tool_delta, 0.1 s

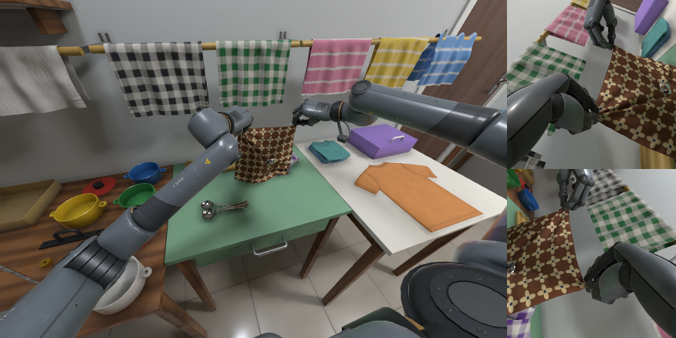R 173 289 624, -28 72 64, -85 -50 19, 0, tips 17 46 120, 24 57 124, 6 50 122, -14 43 56. L -47 284 547, -13 72 68, -67 44 -60, 0, tips 17 -44 122, 24 -57 124, 6 -55 123, -14 -43 57. Base. Head -17 40. Camera 1319, 0 64 77, 100 0 0

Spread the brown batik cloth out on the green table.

R487485500499499501500t503516492i499487495m500494497r500500500 L510485502501498500500t503480491i499512495m500510495r500501501 B500500500
